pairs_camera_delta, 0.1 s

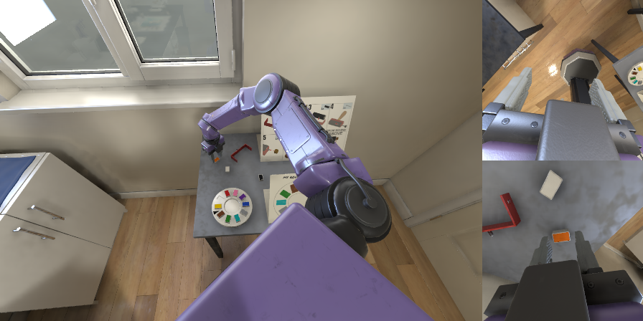R -123 -18 870, 0 59 81, -69 59 -43, 39. L -510 151 259, 0 59 81, 74 -54 39, 94. Base. Head -42 54. Camera 735, 0 -59 -81

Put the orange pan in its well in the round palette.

R: position x=+0 y=+1 z=+2 rotation rx=-0.1 ry=+0.2 rz=+0.2 | L: position x=+0 y=+0 z=+0 | base forward=+0 left=+0 turn_left=+0.0 | head pan=+0.1 tilt=+0.0
